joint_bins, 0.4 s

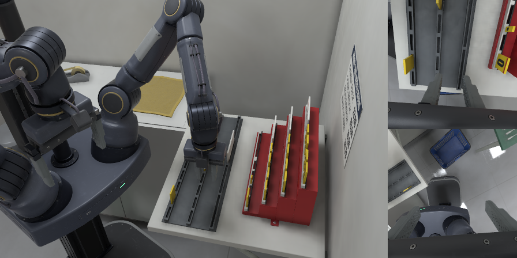R joints -19 11 16 70 -21 110 30, 377 -147 476, 0 0 -100, 0 -100 0, 110. L joints 26 28 40 114 -47 57 -23, 406 198 138, 1 0 -100, 90 43 1, 34. Torso joints 584. Base. Camera 886 -371 978, -50 56 -66, 77 63 -6

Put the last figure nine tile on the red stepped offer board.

128 128 128 128 128 128 128 255 100 122 124 179 114 99 188 78 128 128 128 128
